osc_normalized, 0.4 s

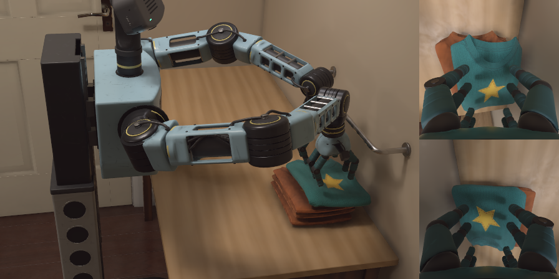R 564 -164 922, 16 0 -99, -99 0 -16, 66, tips 19 -42 131, 19 41 131, -19 41 132, -19 -42 131. L 565 -54 921, 16 0 -99, 99 0 16, 66, tips 19 41 131, 19 -41 131, -19 -40 131, -19 41 131. Base. Camera -4 -1259 1732, 18 84 -52, 98 -19 3

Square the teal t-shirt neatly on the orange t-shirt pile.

[-0.056, 0.000, -0.004, -0.001, 0.109, 0.000, -0.17, 0.000, 0.000, 0.000, 0.000, 0.000, 0.000, 0.000, 0.000, 0.000, 0.000, 0.000, 0.000, -0.059, 0.000, 0.003, -0.006, 0.109, 0.000, -0.17, 0.000, 0.000, 0.000, 0.000, 0.000, 0.000, 0.000, 0.000, 0.000, 0.000, 0.000, 0.000, 0.000, 0.000, 0.000]
